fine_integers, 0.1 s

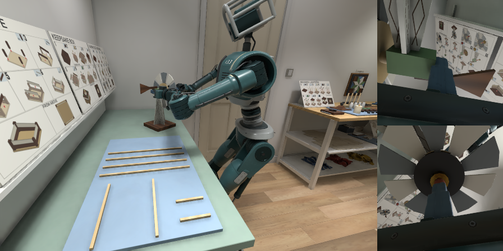R 440 -274 1025, 65 75 8, -69 55 48, 0. L 539 -152 1027, 77 -64 0, 64 77 5, 0. Base. Camera 286 948 1209, 2 -94 -34, -100 -3 4
44020,-27414,102457,-2820,15703,10782,0,53948,-15249,102717,5759,14822,-5032,0,0,0,0

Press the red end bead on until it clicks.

44446,-26667,102437,-2860,15722,10841,27,53196,-16033,102601,5963,14798,-5258,0,-5,12,1
